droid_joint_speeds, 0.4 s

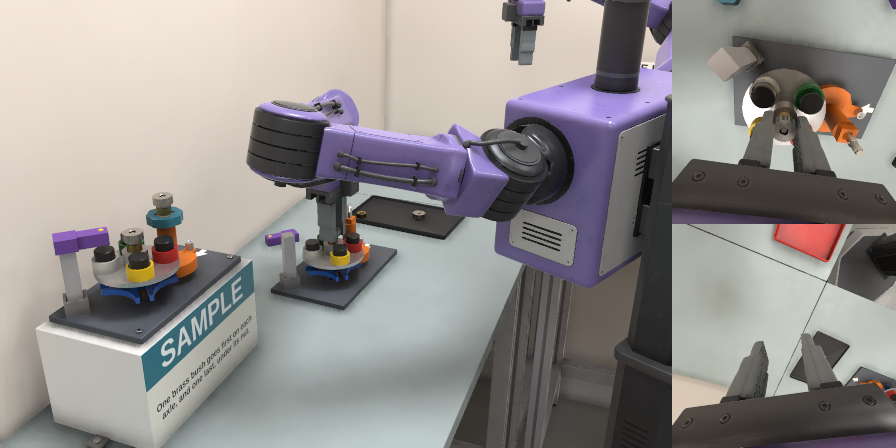R joints 135 66 72 99 -11 -144 36, 449 -349 325, 0 0 -100, -82 57 0, 40. L joints 121 62 58 123 -52 -94 -77, 423 231 106, 0 0 -100, 31 -95 0, 25. Torso joints 692. Base. Camera -472 1036 653, 68 -61 -41, -68 -74 -1

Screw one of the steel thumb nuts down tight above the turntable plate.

[0.00, 0.00, 0.00, 0.00, 0.00, 0.00, 0.00, 0.58, 0.00, 0.00, 0.00, 0.00, 0.00, 0.00, 0.00, 0.62, 0.000, 0.000, 0.000, 0.000]
